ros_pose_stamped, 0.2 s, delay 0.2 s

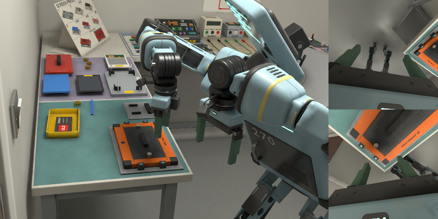R 413 -213 124, 0 1 -100, -81 -59 -1, 70. L 431 34 192, 0 0 -100, 0 -100 0, 110. Base. Camera 1082 621 713, -56 -70 -44, -80 59 8
right_pose: {position: {x: 0.4130, y: -0.2132, z: 0.1242}, orientation: {x: -0.891, y: 0.454, z: 0.002, w: 0.005}}
right_gripper: {position: 0.0700}
left_pose: {position: {x: 0.4308, y: 0.0341, z: 0.1924}, orientation: {x: 1.000, y: 0.000, z: 0.000, w: 0.000}}
left_gripper: {position: 0.1100}
base: {forward: 0.0000, left: 0.0000, turn_left: 0.000}

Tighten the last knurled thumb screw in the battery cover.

finished: true
